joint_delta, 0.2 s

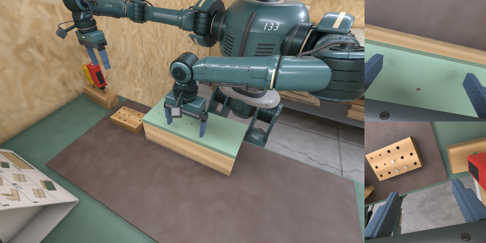R joints 103 73 -86 88 -83 105 13, 438 -453 1114, 1 6 -100, 5 -100 -6, 70. L joints 101 9 -101 89 -79 80 88, 432 -34 1014, 0 -1 -100, 17 -99 1, 110. Torso joints 435. Base. Camera 750 218 1429, -55 -46 -70, -62 78 -2

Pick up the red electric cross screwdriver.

R514520486430458511401500 L500500500500501500500500 T499 B500500500
